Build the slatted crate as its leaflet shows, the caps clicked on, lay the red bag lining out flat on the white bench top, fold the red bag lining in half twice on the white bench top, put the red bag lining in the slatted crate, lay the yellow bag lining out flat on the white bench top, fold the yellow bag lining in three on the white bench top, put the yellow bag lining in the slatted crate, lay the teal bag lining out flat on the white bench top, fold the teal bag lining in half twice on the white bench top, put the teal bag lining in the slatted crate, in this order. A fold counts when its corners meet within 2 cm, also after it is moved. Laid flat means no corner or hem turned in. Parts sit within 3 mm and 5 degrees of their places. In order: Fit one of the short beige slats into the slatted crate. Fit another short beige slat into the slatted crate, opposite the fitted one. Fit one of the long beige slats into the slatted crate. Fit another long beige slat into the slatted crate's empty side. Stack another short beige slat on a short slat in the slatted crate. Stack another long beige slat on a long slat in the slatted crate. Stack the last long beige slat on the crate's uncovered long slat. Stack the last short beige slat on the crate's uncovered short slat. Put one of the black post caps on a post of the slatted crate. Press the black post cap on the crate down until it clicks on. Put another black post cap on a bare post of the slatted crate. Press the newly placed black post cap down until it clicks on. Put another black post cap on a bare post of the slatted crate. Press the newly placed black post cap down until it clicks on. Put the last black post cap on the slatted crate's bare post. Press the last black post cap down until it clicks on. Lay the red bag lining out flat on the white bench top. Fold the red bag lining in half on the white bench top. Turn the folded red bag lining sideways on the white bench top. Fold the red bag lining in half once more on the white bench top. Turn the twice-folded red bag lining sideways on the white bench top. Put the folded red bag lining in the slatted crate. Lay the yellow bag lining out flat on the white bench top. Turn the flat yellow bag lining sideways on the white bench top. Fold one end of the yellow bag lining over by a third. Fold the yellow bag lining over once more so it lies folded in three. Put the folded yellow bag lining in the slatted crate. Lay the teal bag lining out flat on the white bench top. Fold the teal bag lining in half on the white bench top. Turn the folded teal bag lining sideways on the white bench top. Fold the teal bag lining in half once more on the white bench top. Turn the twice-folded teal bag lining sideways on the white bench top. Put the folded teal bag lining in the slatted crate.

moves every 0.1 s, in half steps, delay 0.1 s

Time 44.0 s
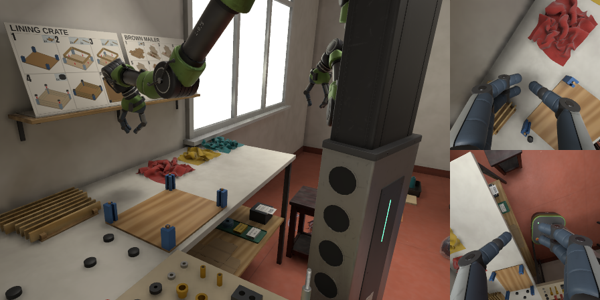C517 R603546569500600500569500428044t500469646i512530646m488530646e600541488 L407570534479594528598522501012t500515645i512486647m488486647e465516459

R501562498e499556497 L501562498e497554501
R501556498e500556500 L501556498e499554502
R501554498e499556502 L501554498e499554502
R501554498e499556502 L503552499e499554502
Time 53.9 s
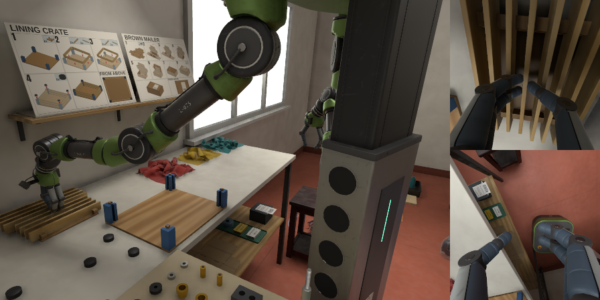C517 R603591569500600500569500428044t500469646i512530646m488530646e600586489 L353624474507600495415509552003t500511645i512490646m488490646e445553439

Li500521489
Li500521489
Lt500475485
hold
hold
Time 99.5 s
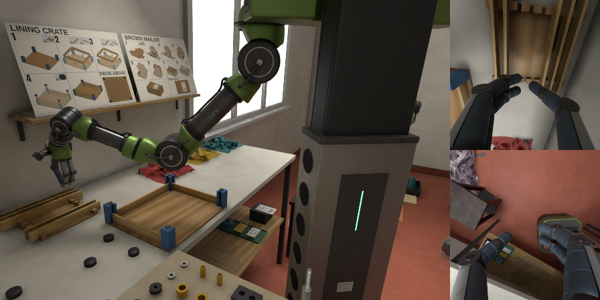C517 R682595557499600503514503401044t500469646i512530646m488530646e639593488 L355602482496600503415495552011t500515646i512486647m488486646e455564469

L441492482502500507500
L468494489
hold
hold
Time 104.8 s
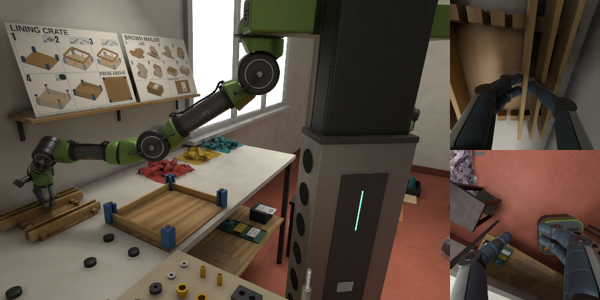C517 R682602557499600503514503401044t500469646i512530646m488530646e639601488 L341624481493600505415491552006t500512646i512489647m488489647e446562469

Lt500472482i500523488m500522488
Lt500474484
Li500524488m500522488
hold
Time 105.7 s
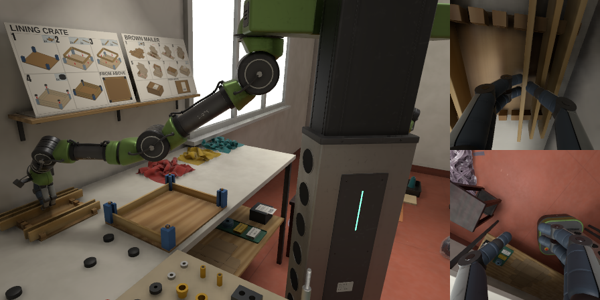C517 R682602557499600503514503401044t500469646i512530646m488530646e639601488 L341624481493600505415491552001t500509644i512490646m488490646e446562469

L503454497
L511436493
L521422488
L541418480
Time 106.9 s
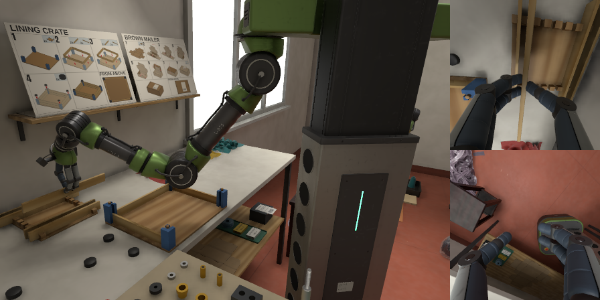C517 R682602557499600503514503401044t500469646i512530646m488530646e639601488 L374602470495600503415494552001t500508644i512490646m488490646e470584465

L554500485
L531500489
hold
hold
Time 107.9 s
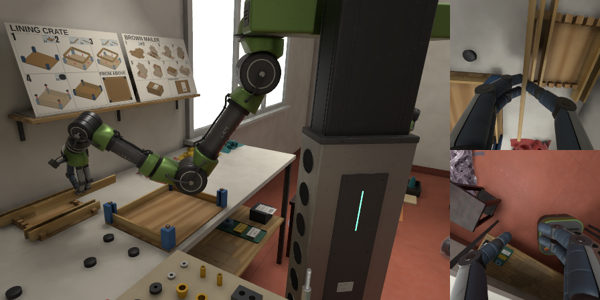C517 R682602557499600503514503401044t500469646i512530646m488530646e639600488 L381602468496600503415495552001t500508644i512490646m488490646e474587464

R503454499e500454500 L501450498e497452501
R501440498e504446506 L501436498500500500500e496444501
R501436498e504444506 L501434498e494442500
R501438498e503444503 L503436499e496444501
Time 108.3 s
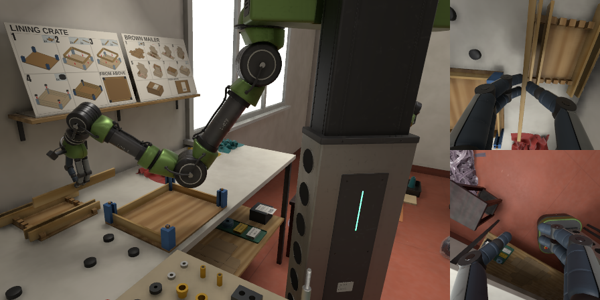C517 R682594557499600503514503401044t500469646i512530646m488530646e639595489 L381594468496600503415495552001t500508644i512490646m488490646e474581464

R503444499e502446501 L503442499e500444500
R503444499e502446501 L503442499e500444500
R503446499e500446500 L503444499e500446500
R503446499e500446500 L503444499e500446500
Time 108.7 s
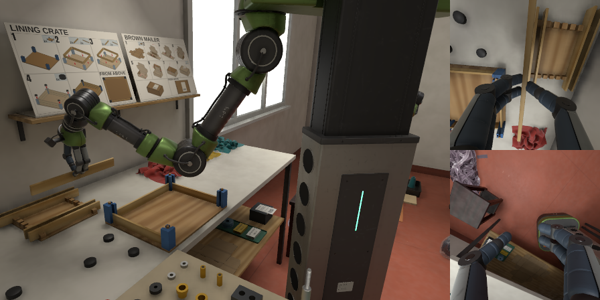C517 R682585557499600503514503401044t500469646i512530646m488530646e640586489 L381585468496600503415495552001t500508644i512490646m488490646e473572464

R503446499e500446500 L503444499e500446500
R503448499e498446499 L503446499e500446500
R503452499e497446497 L501450498e502446501
R503464499e492450493 L501462498e504452501
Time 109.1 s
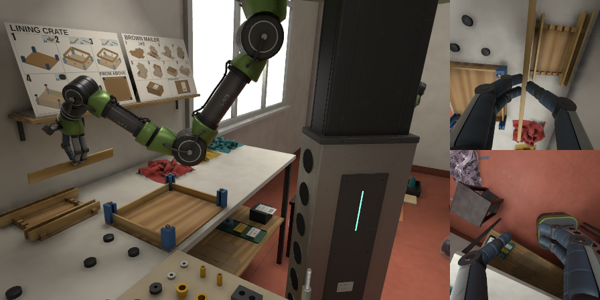C517 R682576557499600503514503401044t500469646i512530646m488530646e640577489 L381576468496600503415495552001t500508644i512490646m488490646e474563464

hold
L503490499
hold
Lt500477487
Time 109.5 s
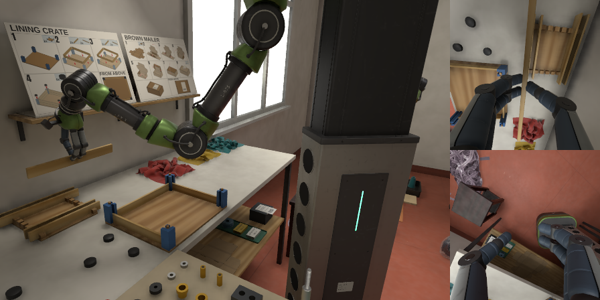C517 R682573557499600503514503401044t500469646i512530646m488530646e639570488 L381573468496600503415495552001t500508644i512490646m488490646e474557464

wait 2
L511500498
L524504498
L549512498499500497500
L571518497
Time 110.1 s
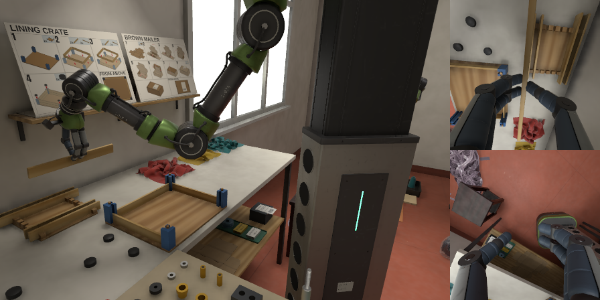C517 R682572557499600503514503401044t500469646i512530646m488530646e639571488 L383573468496600503415495552001t500509644i512490646m488490646e477559464

L599526496497500497500
L618532496497500495500
L634536497497500495500
L640538497497500495500
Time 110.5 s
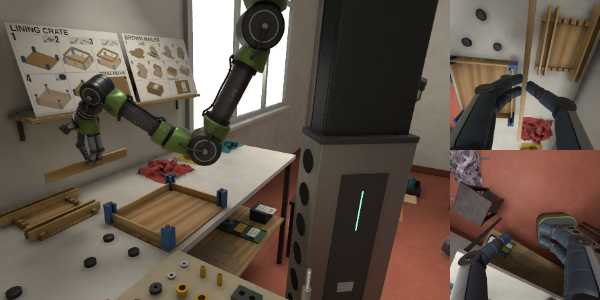C517 R682572557499600503514503401044t500469646i512530646m488530646e639571488 L396577468498600501415497553001t500509644i512490646m488490646e487564465

L643540496497500495500
L644542494497500495500
L644542494497500495500
L643542496498500493500
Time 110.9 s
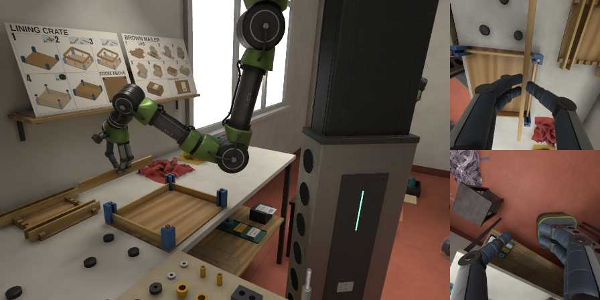C517 R682573557499600503514503401044t500469646i512530646m488530646e639571488 L421585467500600499415500552001t500509644i512490646m488490646e515571468

L643542496498500493500
L643542496496500492500
L643542496
L642542498496502494500
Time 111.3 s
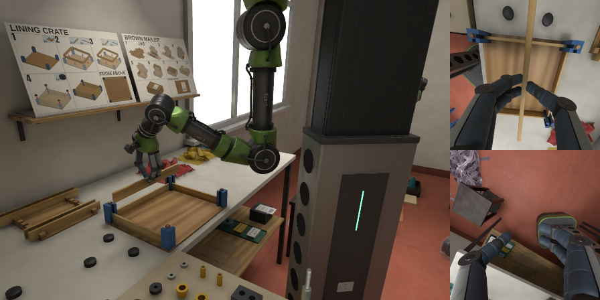C517 R682573557499600503514503401044t500469646i512530646m488530646e639570488 L442591467503600498415503552001t500509644i512490646m488490646e533570470

L639542496
L632542496497500495500
L615540497497500495500
L596536497497500495500
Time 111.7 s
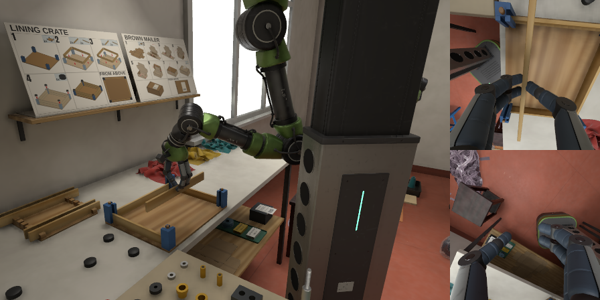C517 R683573557499600503514503401044t500469646i512530646m488530646e639570488 L468599466505600496415506553001t500509644i512490646m488490646e563561478

L568528498
L543520498
L522512497
hold
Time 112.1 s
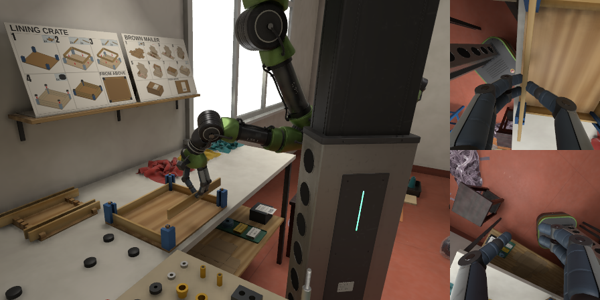C517 R683573557499600503514503401044t500469646i512530646m488530646e639570488 L479603466507600495416508553001t500509644i512490646m488490646e572556482

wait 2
Li500525486
hold
L496502499
hold
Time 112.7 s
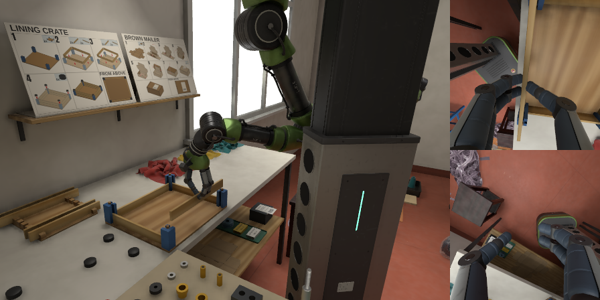C517 R683573557499600503514503401044t500469646i512530646m488530646e639570488 L480604466507600495416509553001t500509644i512490646m488490646e573555483

hold
L497500497t500478488m500524487
hold
hold
hold
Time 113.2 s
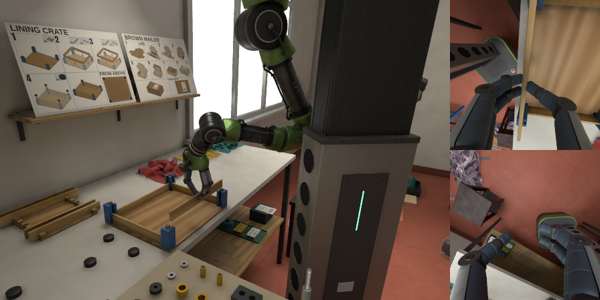C517 R683573557499600503514503401044t500469646i512530646m488530646e639570488 L479604466507600495416509553001t500509644i512490646m488490646e572556483

L499504497
L499508497502500501500
L499512497503500503500
L497516497
L497520497503500503500
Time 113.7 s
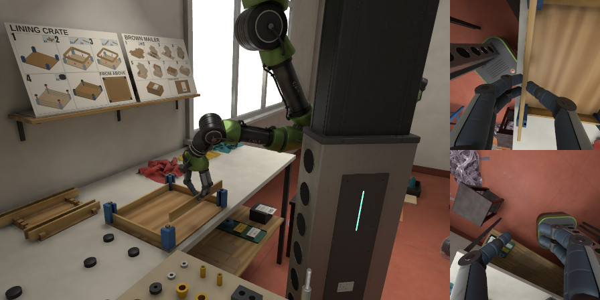C517 R683573557499600503514503401044t500469646i512530646m488530646e639570488 L479605466506600496415507553001t500509644i512490646m488490646e572556484

L497524497
L499524497501500503500
L499522497
L501516498
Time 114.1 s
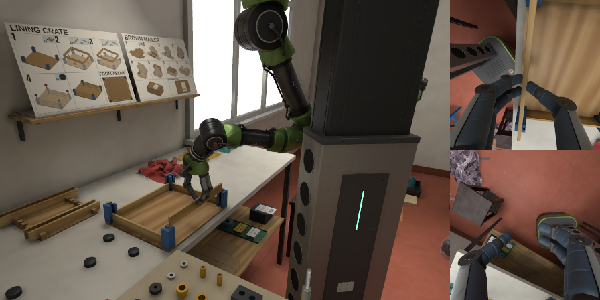C517 R683573557499600503514503401044t500469646i512530646m488530646e639570488 L479609466505600497415506553001t500509644i512490646m488490646e572555486

L501510498
L501506498
hold
L498502499
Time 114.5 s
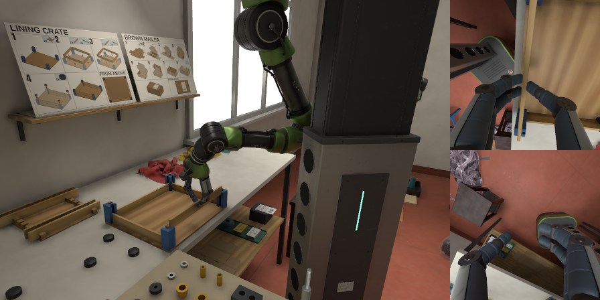C517 R683573557499600503514503401044t500469646i512530646m488530646e639570488 L479611466505600497415505553001t500509644i512490646m488490646e573555486

hold
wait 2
L499506497
L499516497
L499532497
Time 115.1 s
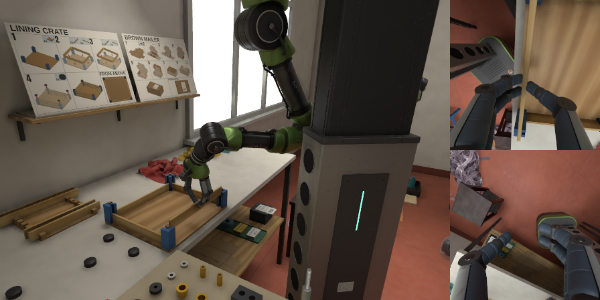C517 R683573557499600503514503401044t500469646i512530646m488530646e639570488 L479611466505600497415505553001t500509644i512490646m488490646e573555486

L499546497
L500556500
L499558497
L501548498
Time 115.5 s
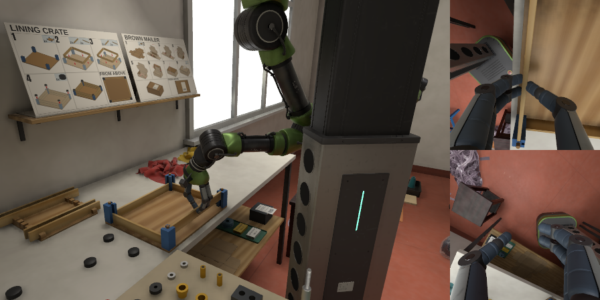C517 R683573557499600503514503401044t500469646i512530646m488530646e639570488 L479619466505600497415506553001t500509644i512490646m488490646e572555485

L499534497t500483492i500519490m500519491
L498520499501500503500t500494497i500507497m500507497
Lt500501500i500499500m500499500
Lt500502500i500498500m500498500
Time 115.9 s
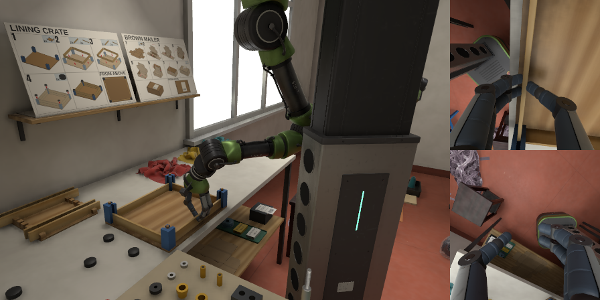C517 R683573557499600503514503401044t500469646i512530646m488530646e639570488 L479624466504600497415505553003t500510644i512490646m488490646e572556486

L501500498500500500500i500498500m500498500
hold
hold
hold
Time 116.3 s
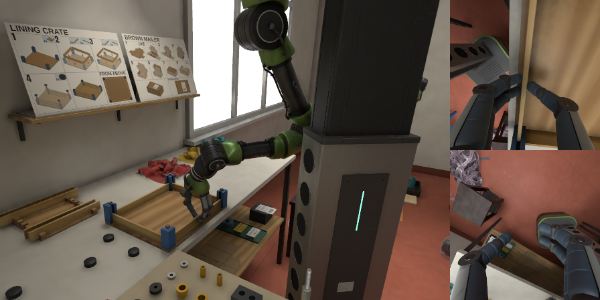C517 R683573557499600503514503401044t500469646i512530646m488530646e639570488 L479624466504600497415505553007t500512644i512487646m488487646e572555486

hold
hold
L498498499
L498484499
L496466499
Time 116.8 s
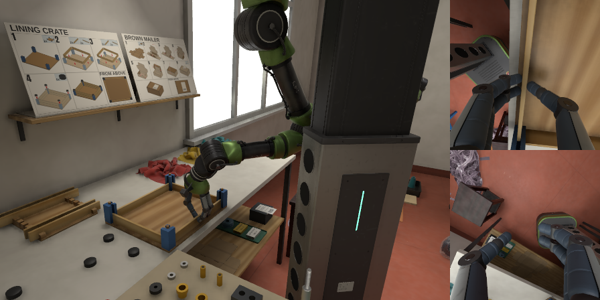C517 R683573557499600503514503401044t500469646i512530646m488530646e639570488 L479624466504600497415505553007t500512644i512487646m488487646e572555486

L492440497
L480422497t500501500
L454422499t500502501i500499500
L427436498t500503501m500499500
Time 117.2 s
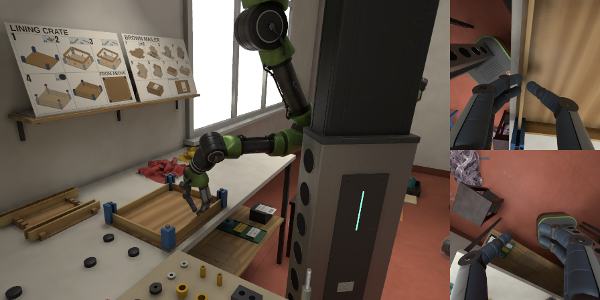C517 R683573557499600503514503401044t500469646i512530646m488530646e639570488 L478617466504600497415505553007t500512644i512487646m488487646e572556485

L392460499
L370480498499498497500
L356494500
L349498502t500501500
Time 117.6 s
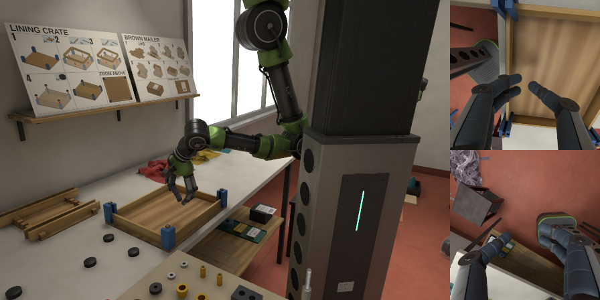C517 R683573557499600503514503401044t500469646i512530646m488530646e639571488 L460608466504600497415505553011t500514645i512486646m488486646e553566475

L349498502
L349498502500500500500
L350498500
L350498500
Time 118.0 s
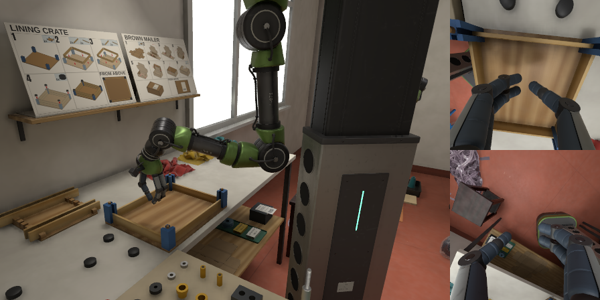C517 R682573557499600503514503401044t500469646i512530646m488530646e639570488 L439608466505600497415506552011t500515645i512486646m488486646e534570470

L350498500500500500500
L351498502
L352498500500500500500
L352498500500500500500
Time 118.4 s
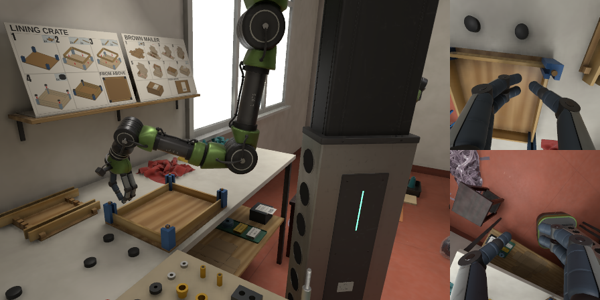C517 R682573557499600503514503401044t500469646i512530646m488530646e639570488 L414608466506600496415507552011t500515645i512486646m488486646e509570467

L352498500
L352498500498500499500
L354500501
L360504501
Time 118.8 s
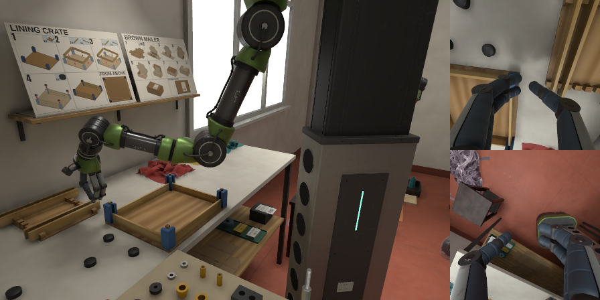C517 R682572557499600503514503401044t500469646i512530646m488530646e639570488 L387608467508600496415509552011t500515645i512486646m488486646e480560466

L380514499
L405524499
L439530498
L468530500
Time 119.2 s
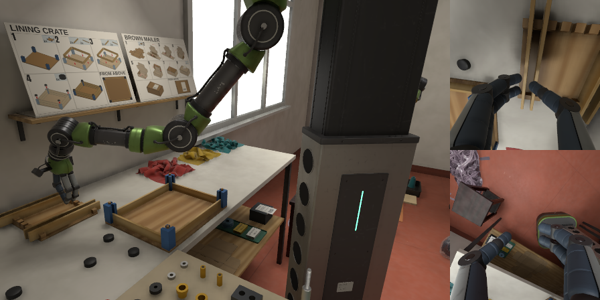C517 R682572557499600503514503401044t500469646i512530646m488530646e639570488 L368611467508600495415509552012t500515645i512486646m488486646e465551465

L488522498
hold
hold
L503500499
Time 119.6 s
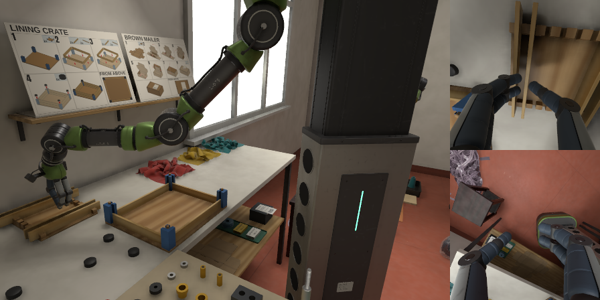C517 R682572557499600503514503401044t500469646i512530646m488530646e639570488 L364615467508600495415509552012t500515645i512486646m488486646e461547465

hold
hold
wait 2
L504496499
L504494499
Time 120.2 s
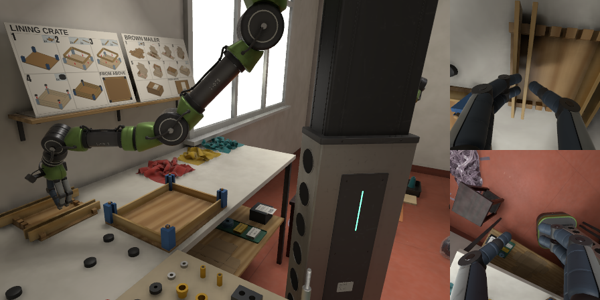C517 R682572557499600503514503401044t500469646i512530646m488530646e639570488 L364615467507600495415509552012t500515645i512486646m488486646e461547465

hold
hold
hold
L503506499
L500516500
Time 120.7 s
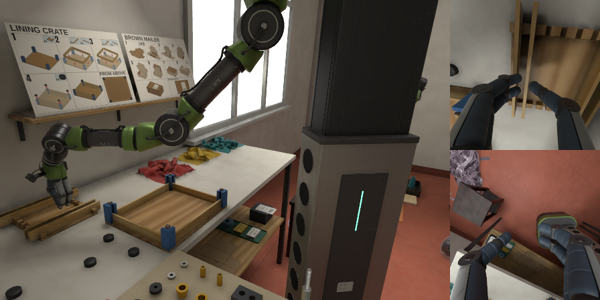C517 R682572557499600503514503401044t500469646i512530646m488530646e639570488 L364615467507600495415509552012t500515645i512486646m488486646e461548465

L500528500
L500536500
L500538500
L503536499
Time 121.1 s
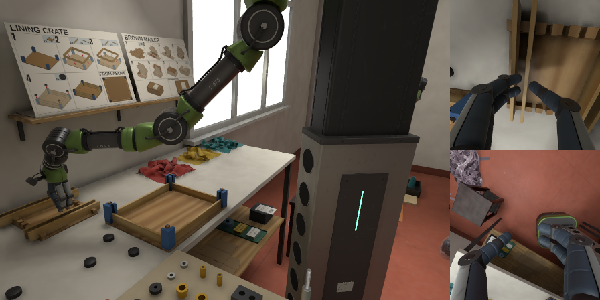C517 R682572557499600503514503401044t500469646i512530646m488530646e639570488 L364620467507600495415509552012t500515645i512486646m488486646e460546465

L501524498500500500500
L503514499
hold
hold
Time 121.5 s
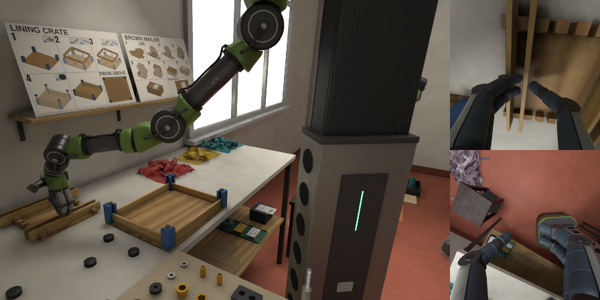C517 R682572557499600503514503401044t500469646i512530646m488530646e639570488 L364624467508600495415509552011t500515645i512486646m488486646e458545465

L503500499
Lt500496500i500504500m500503500
hold
Lm500503501
